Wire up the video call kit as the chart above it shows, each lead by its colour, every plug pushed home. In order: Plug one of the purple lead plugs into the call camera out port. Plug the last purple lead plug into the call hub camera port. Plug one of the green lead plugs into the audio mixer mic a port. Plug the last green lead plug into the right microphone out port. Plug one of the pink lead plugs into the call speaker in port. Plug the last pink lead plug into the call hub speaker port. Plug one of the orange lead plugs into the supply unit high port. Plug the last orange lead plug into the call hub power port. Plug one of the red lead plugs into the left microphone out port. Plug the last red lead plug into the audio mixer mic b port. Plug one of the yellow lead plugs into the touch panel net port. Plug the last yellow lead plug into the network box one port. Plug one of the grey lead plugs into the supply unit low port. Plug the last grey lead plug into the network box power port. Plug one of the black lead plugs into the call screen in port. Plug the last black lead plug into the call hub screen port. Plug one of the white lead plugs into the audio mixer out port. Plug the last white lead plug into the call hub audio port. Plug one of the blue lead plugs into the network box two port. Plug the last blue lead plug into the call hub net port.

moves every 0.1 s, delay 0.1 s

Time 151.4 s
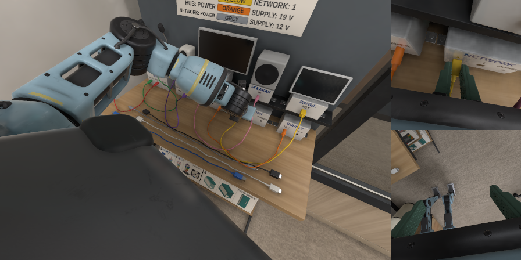C550 R605554240500600501570500428110e612514163 L551619373534577554585500447015e465541351 E544550

hold
hold
L499500499
L495495495
L489489489
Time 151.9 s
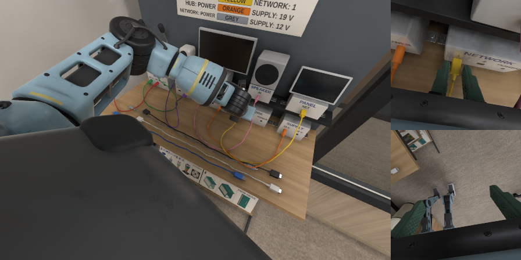C550 R605554240500600501570500428110e612514163 L551619373534577554585500447022e464540351 E544550

L477483481e478488503
L465480475e468485503
L460478473500501500500e461487502
L462477473499504500500e459488500
L475475474499510501500
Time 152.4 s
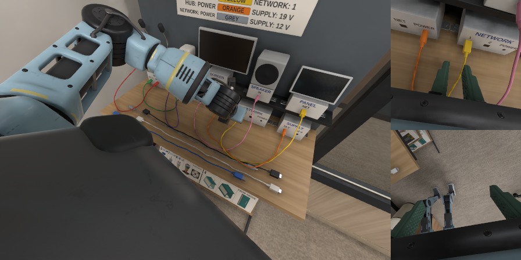C550 R605553240500600501570500428110e612514163 L533607360536577553583499444022e447533352 E544550

L489473475499515501500
L501473478499518501500
L507479481499519501500
L509484483499518501500e493489497
L510488483499518501497e495491498
